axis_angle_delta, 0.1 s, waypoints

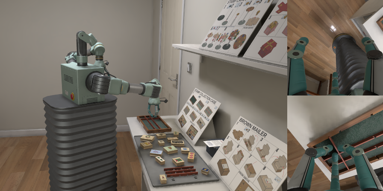R 580 -22 863, -1 -7 -100, -98 -21 3, 16, tips 0 -16 147, 14 8 147, -14 8 147. L 303 332 1114, 0 -1 -100, 76 -65 0, 142, tips 0 82 147, 71 -41 147, -71 -41 147. Base. Camera -599 -1502 1507, 57 78 -25, 81 -58 2

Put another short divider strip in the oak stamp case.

right position: -1.4 -2.8 2.8; gripper: 1.8; thumb: 0.0 -0.1 0.0; index: 0.1 0.0 0.0; middle: -0.1 0.0 0.0
left position: 0.0 0.0 0.0; rotation: 0.49 0.32 -0.81 0.8
base: 0.0 0.0 0.0
